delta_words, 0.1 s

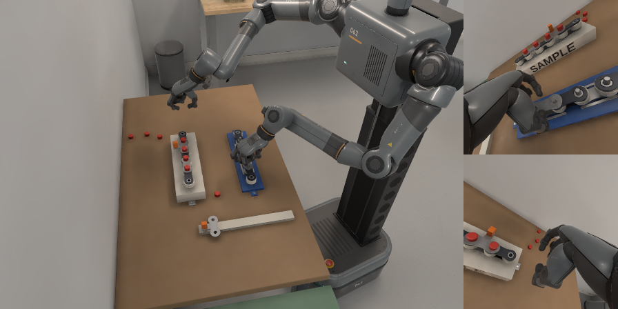R -197 859 1159, 0 100 1, -100 0 0, 16, tips 17 24 107, 26 69 109, 6 44 75, -13 40 66. L 40 961 970, 0 100 5, 93 -2 37, 17, tips 16 -23 108, 26 -68 109, 6 -44 68, -13 -41 60. Base. Camera 1012, -1 69 72, 100 2 0

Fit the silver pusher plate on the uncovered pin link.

R right 0 open 1t500500500i501500500m500500500r500500500 L left 1 up 25 tipaway 0 close 1t501499500i499499500m500500505r500501506 B500500500
